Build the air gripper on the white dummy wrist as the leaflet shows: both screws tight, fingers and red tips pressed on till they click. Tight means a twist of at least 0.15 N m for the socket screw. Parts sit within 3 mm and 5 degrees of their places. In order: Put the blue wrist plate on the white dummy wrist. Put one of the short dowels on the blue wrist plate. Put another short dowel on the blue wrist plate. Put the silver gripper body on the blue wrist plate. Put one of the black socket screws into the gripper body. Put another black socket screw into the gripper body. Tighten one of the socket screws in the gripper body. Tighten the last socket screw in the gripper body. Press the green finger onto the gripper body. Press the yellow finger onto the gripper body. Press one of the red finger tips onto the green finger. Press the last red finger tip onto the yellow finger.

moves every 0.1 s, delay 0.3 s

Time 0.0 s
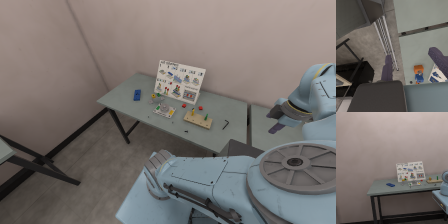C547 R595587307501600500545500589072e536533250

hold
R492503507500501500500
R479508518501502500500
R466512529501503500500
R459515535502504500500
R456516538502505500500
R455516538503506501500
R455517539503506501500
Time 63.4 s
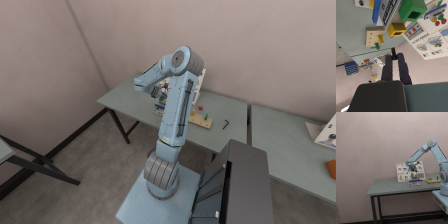C547 R494625407574562526480484597012e510551358

R486533514497497488500
R497532505499498493500
R503525500499499497500
R504516498
R504511498500500500500
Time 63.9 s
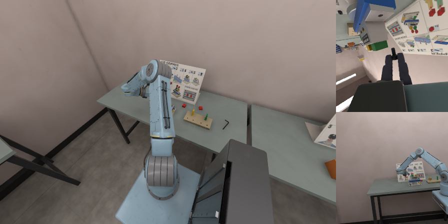C547 R480636421588538528471498596012e488568372

R504508498
R504507498
R503506498
R502504499
R501502499
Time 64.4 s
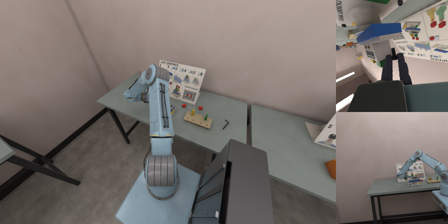C547 R481644421588537528470498595012e488572374

hold
hold
hold
hold
hold
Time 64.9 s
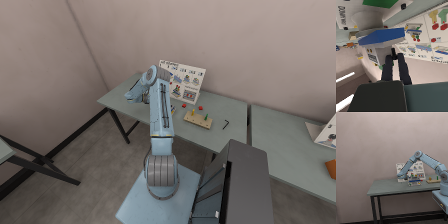C547 R482645420588537528470499595012e489572374

hold
R499501499499500500500
R497503498499500499500
R497504498499500499500
R498504499
R500504499
R500505500
R500505500
R500505500
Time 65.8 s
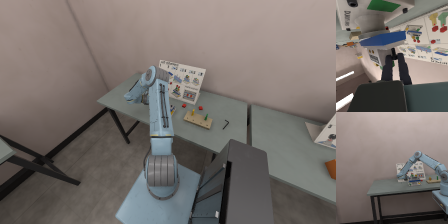C547 R481647419589537528470500595012e487574375

R500505500
R500505500
R500503500
R500500500
hold
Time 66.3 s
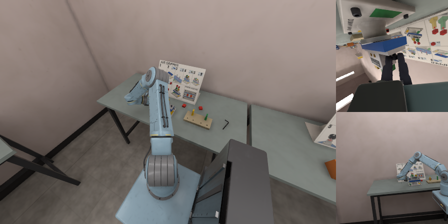C547 R481650419589537528470500595012e487575376

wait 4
R500500500500500500510
R500500500500500500506
hold
hold
hold
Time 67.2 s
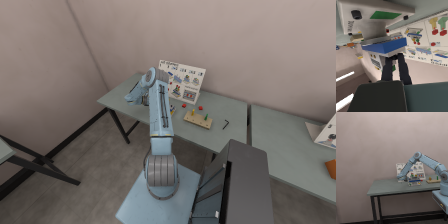C547 R481650419589537528470500595019e487575376

hold
R500499499
R499497499
R495491497499500500500
R491486496498499502500
R490487497493497507500
R493492498486495512500
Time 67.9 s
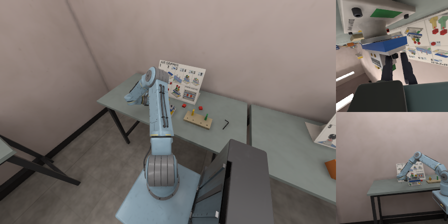C547 R480648419589537528470501595018e486574375

R495495499480492518500
R497496500478490522500
R501498502477488524500
R503501503478486525500e555507496
R503502503480484526500
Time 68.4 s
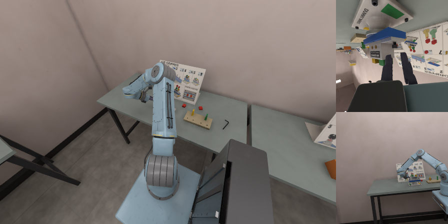C547 R477643418572565523457517588018e500568372

R504501503482483526500
R504501504484482526500
R504501504486482527500
R505501504489484524500e542528495
R506502503492487519500
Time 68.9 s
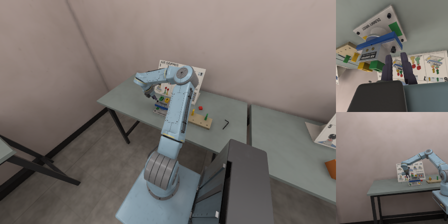C547 R478644419529595510424517563018e527574369

R504506501495492511500
R503507499
R502506499500500501500
hold
hold
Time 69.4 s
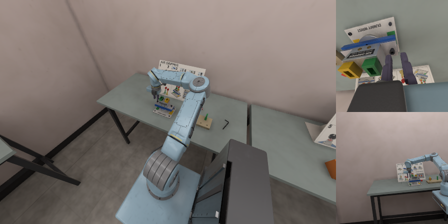C547 R481646420500600500411500545018e541584367

hold
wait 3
R503504499
R505507499
R504510499
R501510499500500500496
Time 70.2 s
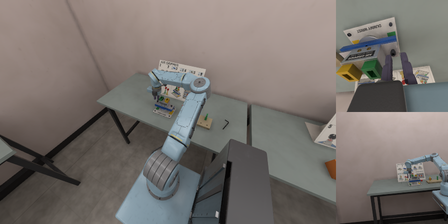C547 R481647420500600500411500545018e542585367

R499509500
R500507502
R505504507
R509501511
R504500511
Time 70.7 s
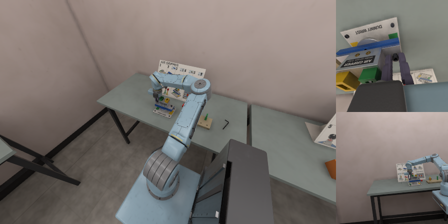C547 R482652420500600500411500546014e543587368

R496500505
R487500489
R486500475
R491499474e508501496
R499499488e508502496
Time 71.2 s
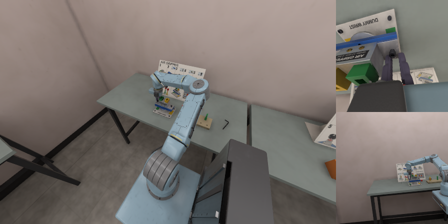C547 R483652423501600501411500546014e542587368

R512501511499500501500
R515500524
R508500523
R498501510
R487500489
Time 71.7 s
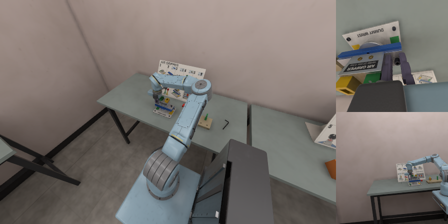C547 R484652421500600500411500545015e544588368

R486500475
R491499474
R500499489
R512500512e503504500
R515500525e498507504
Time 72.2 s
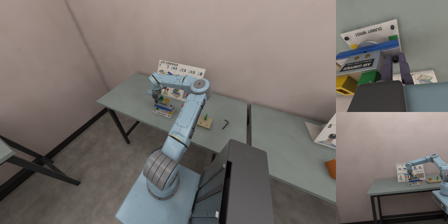C547 R480652417500600500411500545014e544586368

R508500524
R498500510
R487500489
R486500475
R491500474
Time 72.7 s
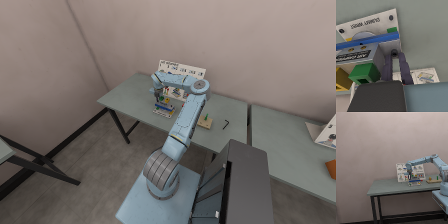C547 R483652424499600499411500545014e542588369

R500499489
R512501511
R515501525
R508501523
R498500510
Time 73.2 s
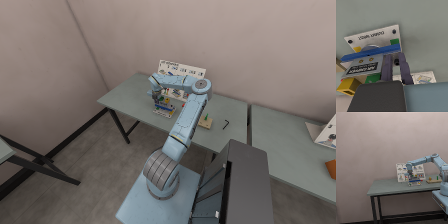C547 R482652418500600500411500545016e544587367

R487499489e498501502
R485500475e504500498
R491500474
R499499488
R512500512
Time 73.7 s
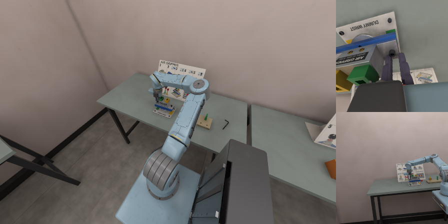C547 R481652419500600500411500546014e542588368

R516501525
R508501523
R498500510
R487499489
R486500475
